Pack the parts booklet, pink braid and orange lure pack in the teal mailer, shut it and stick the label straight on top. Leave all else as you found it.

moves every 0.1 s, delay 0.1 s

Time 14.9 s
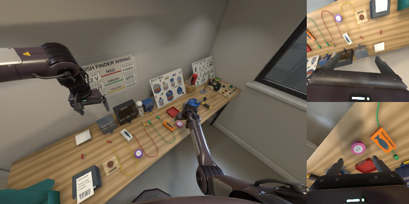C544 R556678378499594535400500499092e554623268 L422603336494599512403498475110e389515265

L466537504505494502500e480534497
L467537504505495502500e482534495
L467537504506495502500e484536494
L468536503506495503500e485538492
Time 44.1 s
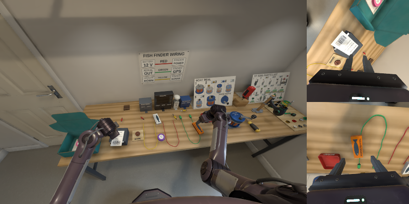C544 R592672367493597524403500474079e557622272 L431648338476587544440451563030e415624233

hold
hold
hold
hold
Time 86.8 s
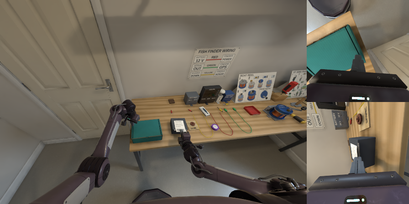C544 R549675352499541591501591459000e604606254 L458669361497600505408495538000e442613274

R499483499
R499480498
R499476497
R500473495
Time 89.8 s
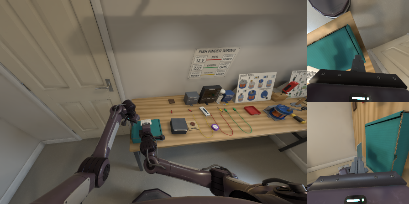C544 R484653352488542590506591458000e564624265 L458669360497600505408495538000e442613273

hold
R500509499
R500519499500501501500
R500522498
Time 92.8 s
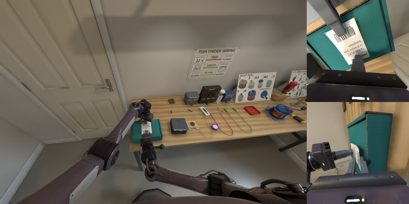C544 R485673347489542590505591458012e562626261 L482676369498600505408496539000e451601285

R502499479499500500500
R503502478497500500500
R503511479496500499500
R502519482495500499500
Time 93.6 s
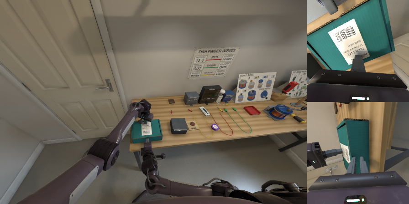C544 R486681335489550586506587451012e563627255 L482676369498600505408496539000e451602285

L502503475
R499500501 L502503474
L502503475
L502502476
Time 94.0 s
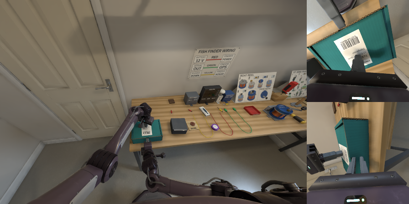C544 R486682336489550586506587450012e563627255 L483676360498600506408496539000e449610277

L502502476
L502502476
L502502477
L502502479
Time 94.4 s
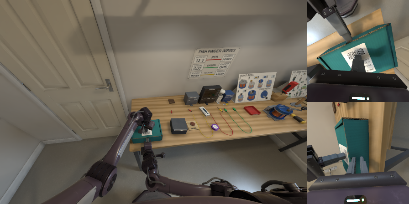C544 R486682336489550586506587450012e563627255 L484676351498600506408496539000e449617268

L501502486
hold
hold
hold
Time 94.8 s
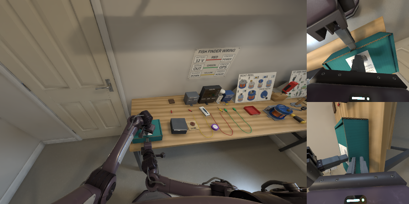C544 R486682336489550586506587450012e563627255 L485676346498600506408496539000e449619263

Le499497506
Le498495509
Le497495510
Le497494511
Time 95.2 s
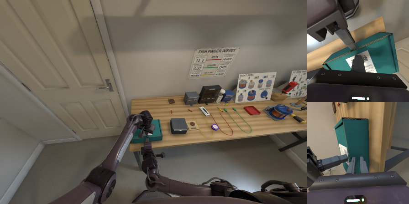C544 R486682336489550586506587450012e563627255 L485676346498600505408496539000e449619265

L499498498
L498488499e504497504
R502497497 L494478501502500501540e506499501
R509488491 L484477503505500502500e499502497
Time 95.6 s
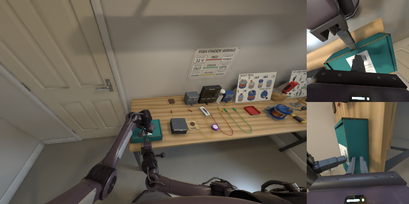C544 R486682336489550586506587450012e563627255 L484673346498600506408496539000e449617267

R517481486500497499528e528494500 L473482505507499504500
R525480489500491499500 L462485508510499506500
R528481493500486500500 L456488510512499506500
R529481495500485501500 L455488511513499506500
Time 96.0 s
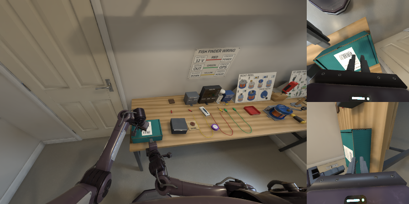C544 R495674332482550584511586451012e575624255 L471666349491598518408485537022e444619264

R528481496501484500500 L458488510512499506500
R527482496501484500500 L466490507509499505500
R525483495500485500500 L477493504506500503500
R520487495500488500500 L489496502503500501500
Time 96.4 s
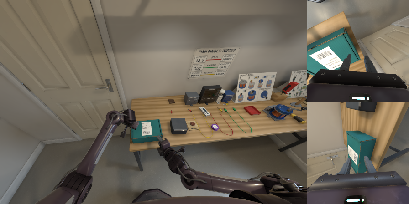C544 R507666330462550578522587455040e601609257 L454661353483593533409472532040e427619261

R514491497500492501500
R506495498500496500500
R501498499
R499500499
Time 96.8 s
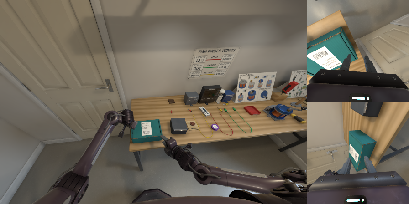C544 R512663329454550573527586457040e610598257 L452661353482592535410471531040e423619261

hold
hold
hold
hold
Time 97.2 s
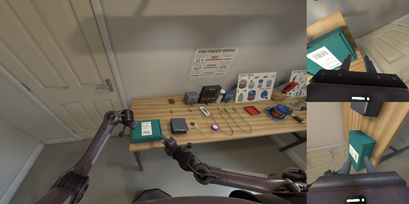C544 R512663329454550573527586457040e611598257 L453661353482592535410471531040e424619261

hold
hold
hold
hold
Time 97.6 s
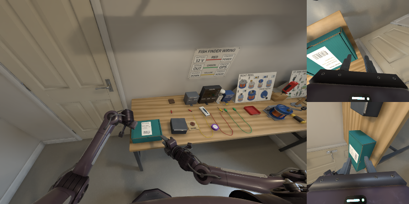C544 R512663329454550573527586457040e611598257 L453661353482592535410471531040e424619261

hold
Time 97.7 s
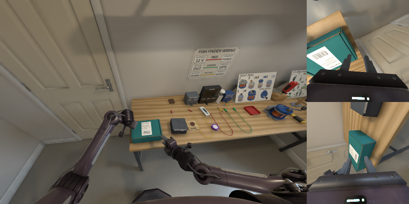C544 R512663329454550573527586457040e611598257 L453661353482592535410471531040e424619261

hold
hold
hold
hold
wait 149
done
